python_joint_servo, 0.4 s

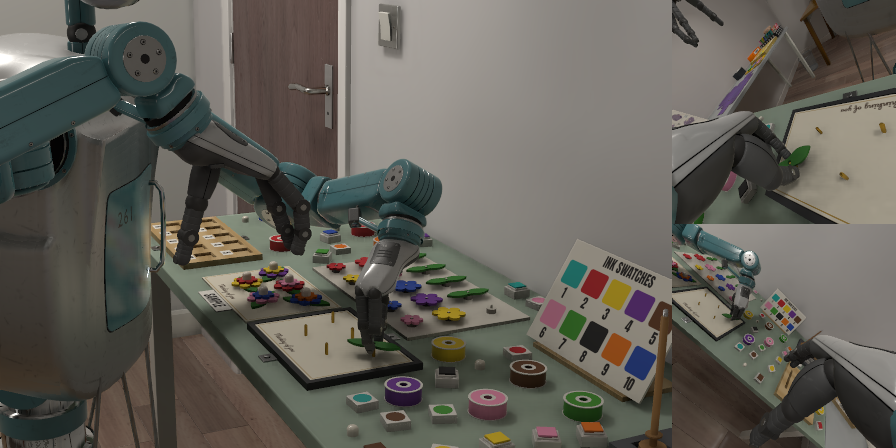R joints 106 98 -66 136 -76 74 -168, 362 -324 263, 0 0 -100, 86 50 0, 96, tips 15 -12 123, 21 106 124, 4 106 125. L joints 59 14 -48 84 77 -85 -54, 479 7 33, -1 -4 -100, 25 97 -4, 5, tips 15 -33 124, 15 -61 125, 6 -44 73. Torso joints 243. Base. Camera 562 -1302 564, -10 96 -27, 99 10 0
right.servo_j([1.844, 1.705, -1.149, 2.376, -1.325, 1.290, -2.938])
right.gripper.move(0.096)
right.move_thumb(0.015, -0.012, 0.123)
right.move_index(0.021, 0.106, 0.124)
right.move_middle(0.004, 0.106, 0.125)
left.servo_j([1.026, 0.250, -0.835, 1.466, 1.345, -1.491, -0.948])
left.gripper.move(0.005)
left.move_thumb(0.015, -0.033, 0.124)
left.move_index(0.015, -0.061, 0.125)
left.move_middle(0.006, -0.044, 0.073)
torso.move(0.243)
base.move(0.000, 0.000, 0.000)

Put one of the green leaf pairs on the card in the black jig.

left.servo_j([1.015, 0.250, -0.839, 1.455, 1.339, -1.480, -0.962])
left.gripper.move(0.006)
left.move_thumb(0.015, -0.031, 0.124)
left.move_index(0.015, -0.063, 0.125)
left.move_middle(0.006, -0.044, 0.072)
